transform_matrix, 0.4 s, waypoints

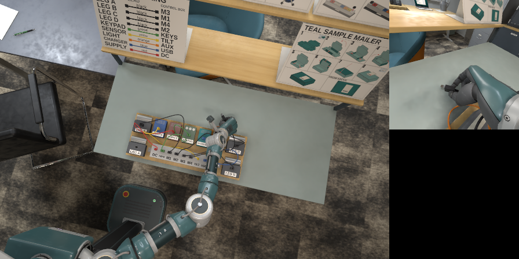R 698 -456 905, 36 25 -90, 60 -80 2, 0, tips 15 39 123, 16 59 125, 6 45 63, -10 42 57, -22 41 51. Base. Camera 415 -371 2155, 16 4 -99, 22 -98 -1
matrix: 0.714 0.599 0.363 0.698 0.546 -0.800 0.246 -0.456 0.438 0.023 -0.898 0.905; gripper: 0.000; thumb: 0.015 0.039 0.123; index: 0.016 0.059 0.125; middle: 0.006 0.045 0.063; ring: -0.010 0.042 0.057; little: -0.022 0.041 0.051
base: 0.000 0.000 0.000

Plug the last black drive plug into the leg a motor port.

matrix: 0.689 0.663 0.293 0.698 0.612 -0.749 0.254 -0.456 0.388 0.005 -0.922 1.010; thumb: 0.019 0.069 0.109; index: 0.023 0.026 0.108; middle: 0.006 0.045 0.062; ring: -0.010 0.043 0.056; little: -0.021 0.041 0.051
